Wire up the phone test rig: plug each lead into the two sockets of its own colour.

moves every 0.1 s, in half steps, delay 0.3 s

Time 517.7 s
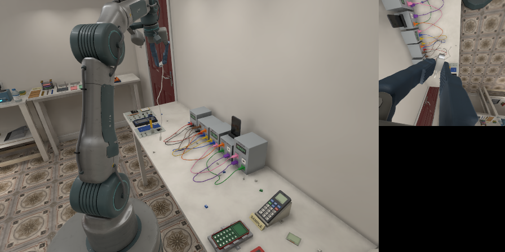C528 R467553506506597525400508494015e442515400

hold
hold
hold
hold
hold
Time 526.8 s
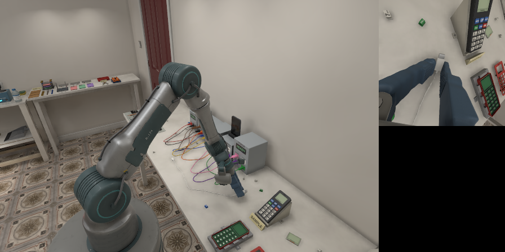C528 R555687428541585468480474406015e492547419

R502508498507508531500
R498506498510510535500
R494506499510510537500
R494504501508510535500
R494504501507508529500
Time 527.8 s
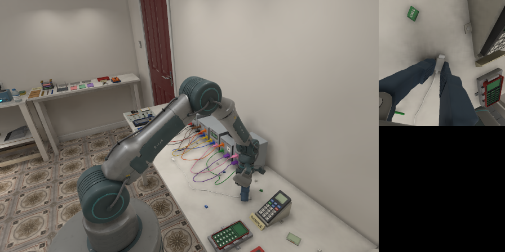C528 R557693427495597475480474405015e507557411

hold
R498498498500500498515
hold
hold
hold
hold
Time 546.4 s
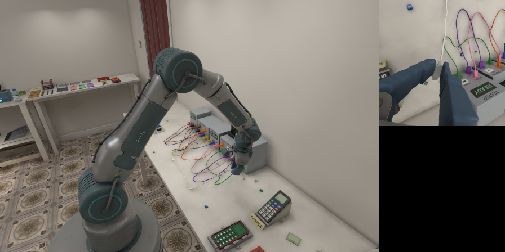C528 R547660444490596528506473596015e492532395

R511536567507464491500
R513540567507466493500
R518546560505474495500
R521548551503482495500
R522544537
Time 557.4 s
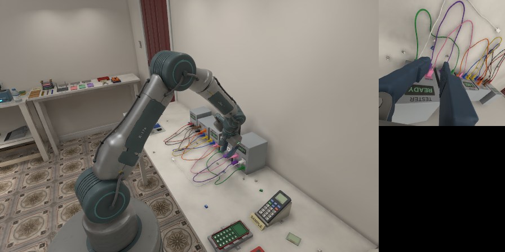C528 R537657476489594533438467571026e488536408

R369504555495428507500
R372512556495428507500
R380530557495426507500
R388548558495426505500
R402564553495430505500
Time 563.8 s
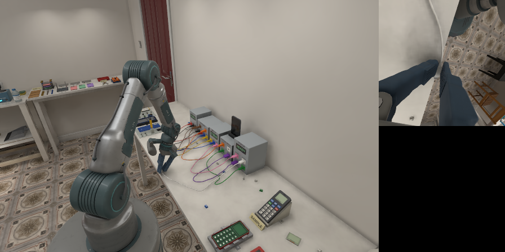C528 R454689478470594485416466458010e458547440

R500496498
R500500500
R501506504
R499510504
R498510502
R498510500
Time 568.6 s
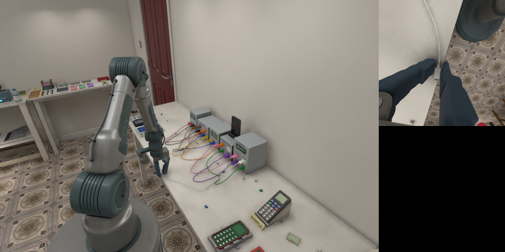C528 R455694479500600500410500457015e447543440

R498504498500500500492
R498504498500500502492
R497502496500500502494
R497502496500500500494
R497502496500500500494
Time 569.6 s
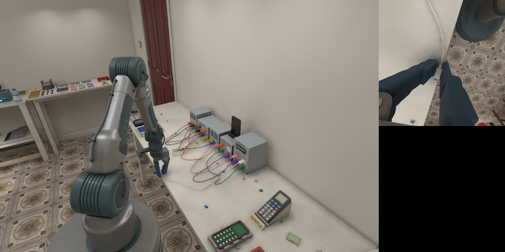C528 R455695479500600501410500457012e447543440

R499476494
R505458495500504500500
R517442495500514500500
R536424496500528500500
R552408497498540500500
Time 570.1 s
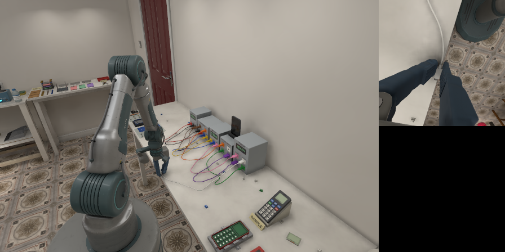C528 R455692478500600501410500457011e447542439

R566398497498552502500
R577396497498560502500
R587402499500566502500
R598412506500572502500
R608434514500574502500
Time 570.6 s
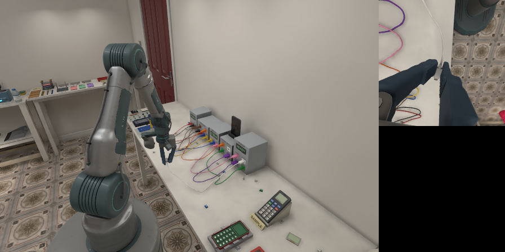C528 R467671478499600500401499487011e451531426

R615458523500576502500
R621484532500576502500
R624500538500574502500
R623518542502566502500
R617538543502554500500
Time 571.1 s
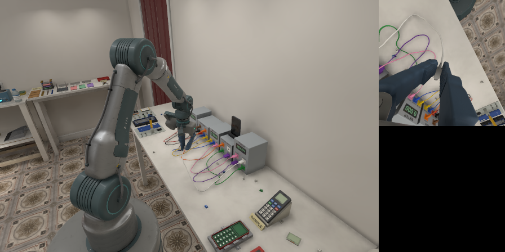C528 R493655481497600502413496549011e460526416

R609554544504542497500
R601566546504530497500
R588568542504522497500
R575564536502516500500
R560552528502510498500
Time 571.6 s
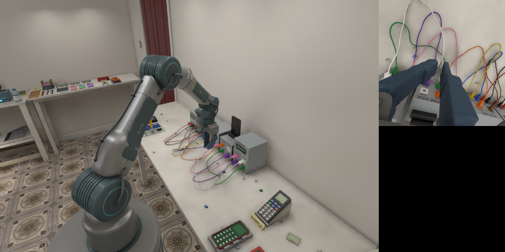C528 R523663492496600504447495584011e477541425

R544542521502504498500
R527528514502502498500
R513512506
hold
hold
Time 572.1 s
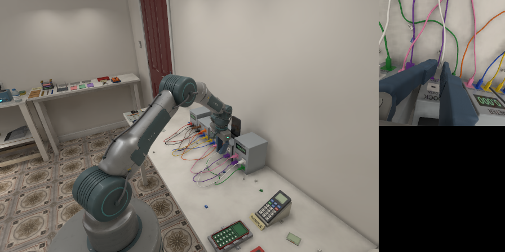C528 R539677500497600505456494590011e489560434

hold
R509498503502500498500
R520498509
R522498508502500498500
R515498506
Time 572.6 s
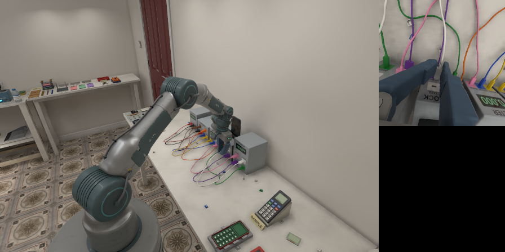C528 R540678501498600505457494590011e490562435

R509496503
R506496501
hold
hold
hold
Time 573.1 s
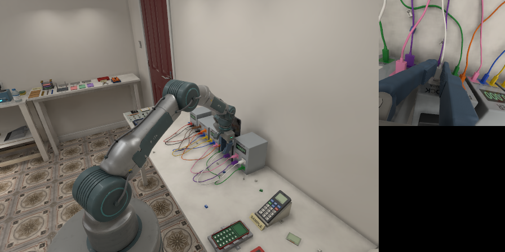C528 R544678503499600506456494590011e492565435

R504496501
R509496503
R515494506502500498500
R522492508503500495500
R526490512
R528488511505500493500
R529488513
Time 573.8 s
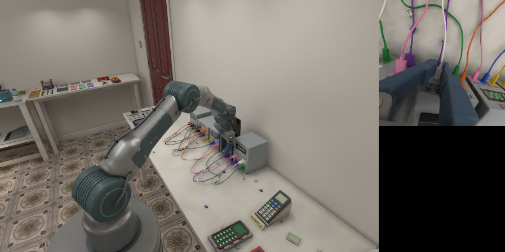C528 R545678503498600506457494590011e492567436

R533486515
hold
hold
hold
R515492506505500493510
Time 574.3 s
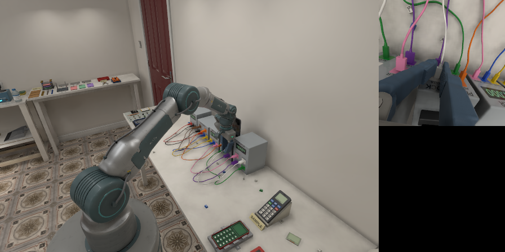C528 R546678504499600506457495590012e493569436

R502496500505500493506
R495492497
R486486490
R480466487
R473450484
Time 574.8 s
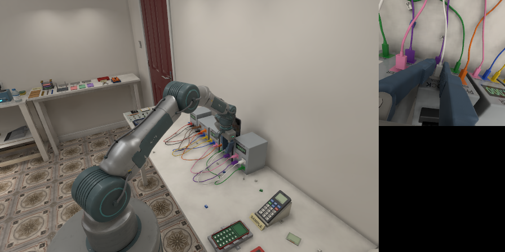C528 R547677504501600507457494590016e493567436

R475442486
R480450487
R488466492
hold
hold
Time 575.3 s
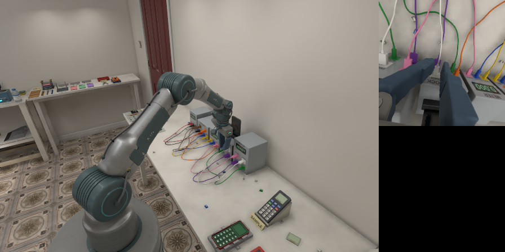C528 R542670502502600508457494590018e488558433

hold
hold
R499472484500500500512
R503448467502500500500
R506434440504500499500
R508442415506500499500
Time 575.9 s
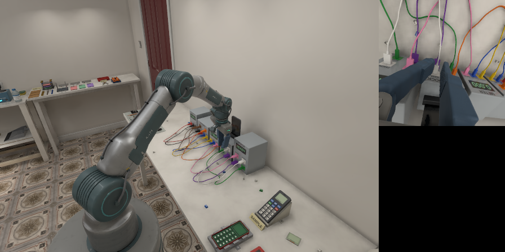C528 R541666502502600508457494590018e487555431

R509452399506500497500
R510458393508502497500
R512464390508502497500
R513466388508502499500
R513470386506500499500
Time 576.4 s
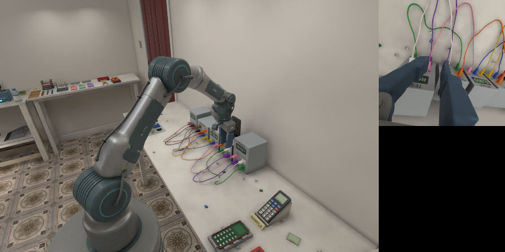C528 R543654486503599511456491590030e484540419

R515472386506502497500
R515474388508502497500
R517476387508502497500
R519476387510502496500
R519476387510502496500
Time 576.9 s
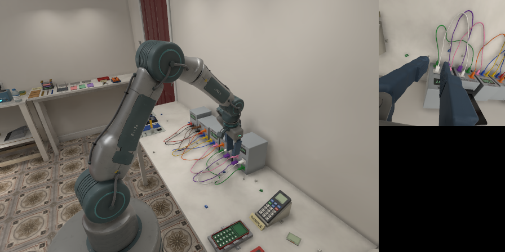C528 R546646459506598519457486589030e480526400

R521476387510502496500
R524476388508504497500
R526476390508504497500
R526478392510504496500
R528478392510502496500
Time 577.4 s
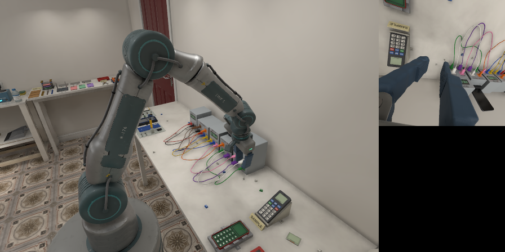C528 R551640430509596527458479588030e476519383

R528478392510502496500
R532474391509504494500
R534474393509504494500
R535476395508504497500
R537478396508504497500
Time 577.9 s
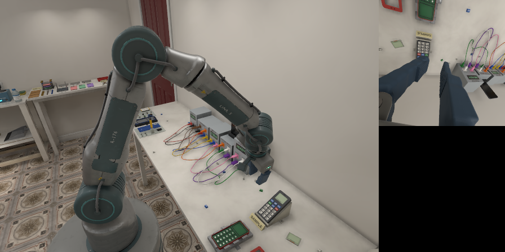C528 R558635403513592536460472587030e475517370

R539476396510504496500
R541476398510504496500
R543474397510504496500
R546476399510504496500
R548476399509504494500
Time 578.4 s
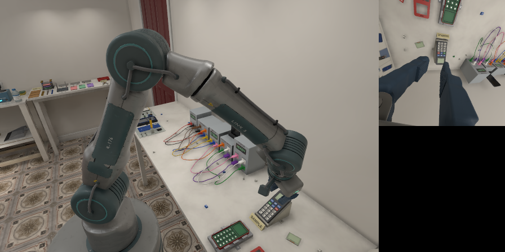C528 R567629376518588544462465586030e478518359

R548476401507504495500
R550474402508504497500
R553474404508504497500
R555478403510506496500
R555478403510506496500
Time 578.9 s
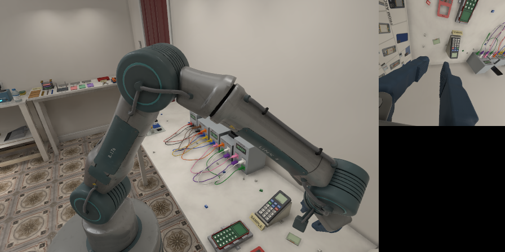C528 R579624350522584550463459583030e486524346

R557478405508504497500
R559480407508504497500
R562484410505504495500
R564488414505504495500
R563496428506504497500
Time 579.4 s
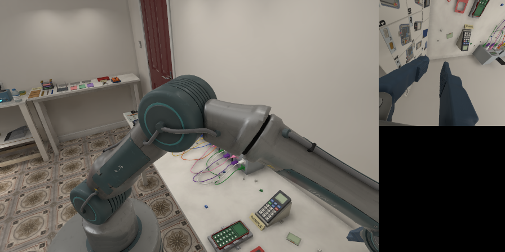C528 R594618325525579556465454581030e497537332

R558508448506502497500
R547520476504502497500
R532524499
R516514511
R503504508
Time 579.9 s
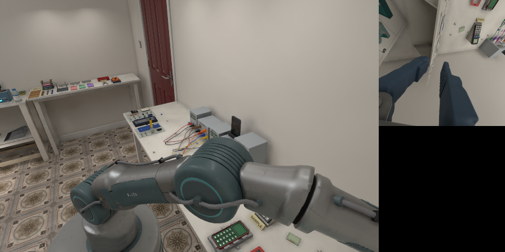C528 R609617305528576559466450580030e511561317

hold
hold
hold
hold
hold
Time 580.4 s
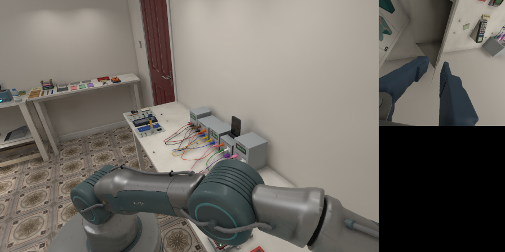C528 R614621305529575559466450580030e514569316

R493496505
hold
R493496505
hold
hold
hold
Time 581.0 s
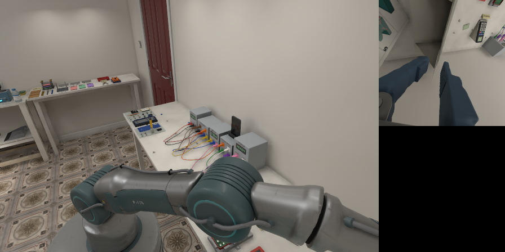C528 R614621305529575559466450580030e514568317

R502512514
R511528527
R514540534
R513540530
R512538522
R511532516
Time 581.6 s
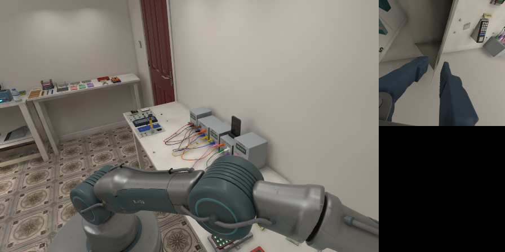C528 R616625309529575560466450580030e515568318

R508524511
R503512506
R498504502
hold
hold
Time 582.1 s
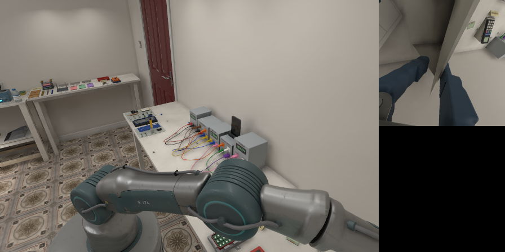C528 R619634313529575560466450580030e517571320

R496498501500500500471
hold
hold
hold
hold
hold
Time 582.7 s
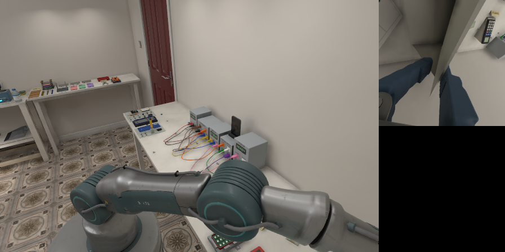C528 R619634313529575560466450579011e518572320

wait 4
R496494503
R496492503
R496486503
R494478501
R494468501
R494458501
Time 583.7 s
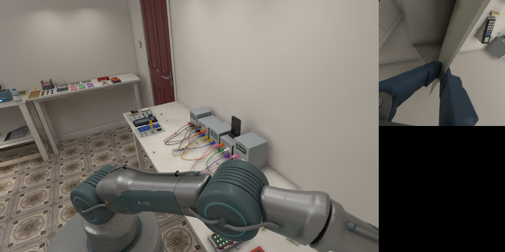C528 R620634313529575560466450580002e518572320

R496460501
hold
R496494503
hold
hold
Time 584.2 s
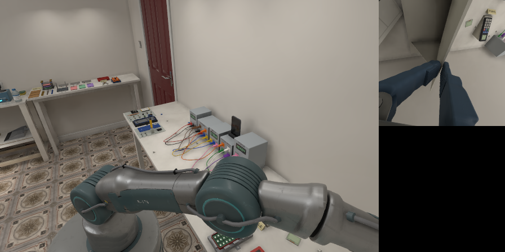C528 R619626313529575559466450580007e517570320

R492470514
R486440525
R477412542
R465406555
R457410568500496498500
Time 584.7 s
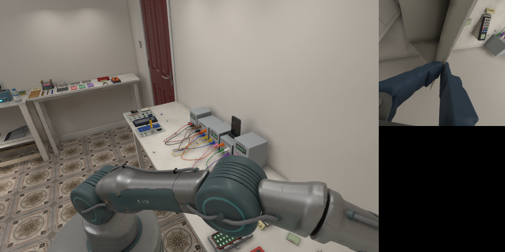C528 R619624314529575560466449579002e517570320

R446418576500494500500
R435436584500488500500
R426452588500484500500
R416470589502480500500
R412478588500476502500
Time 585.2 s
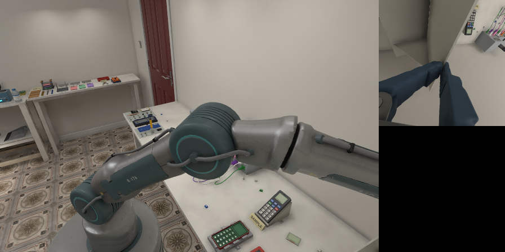C528 R610603330528575560464451579002e507547330

R409482586500474502500
R411484586500474502500
R412484588500474502500
R412484588500474502500
R412486590500474500500
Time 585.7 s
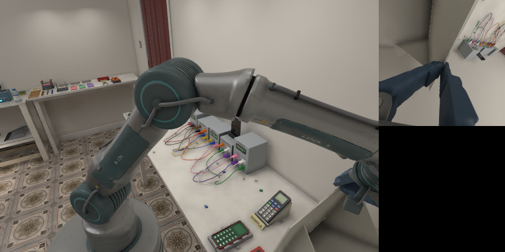C528 R590597352517575564450451571002e493530342

R414490592502472500500
R415492594500470502500
R416492593500470502500
R416492593500470502500
R416492593502470500500
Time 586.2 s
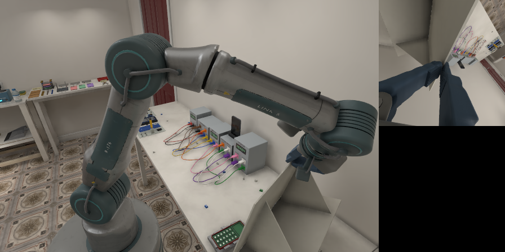C528 R569595375502575566436451558002e479520353

R416494593502470500500
R416494593502470500500
R418492593500470502500
R419492595500470502500
R421494597500470502500
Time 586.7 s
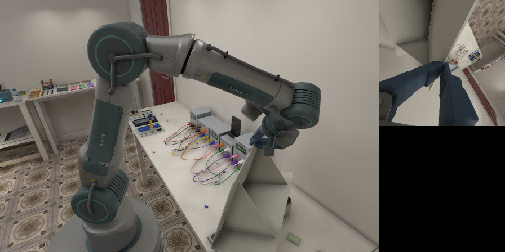C528 R548594398486575565423451541002e469514361

R423496598502470500500
R430498601502470500500
R437500604502472500500
R439502606500472502500
R441504607500472502500
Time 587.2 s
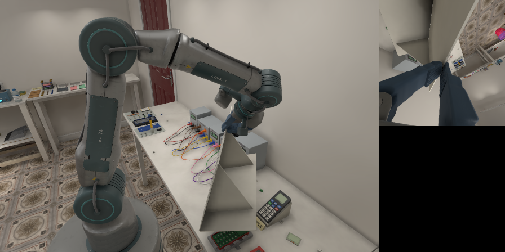C528 R529594422470575558415451520002e461512368

R441504607502474502500
R443502607502474500500
R443502605502474500500
R443504607500472500500
R445506609502474502500
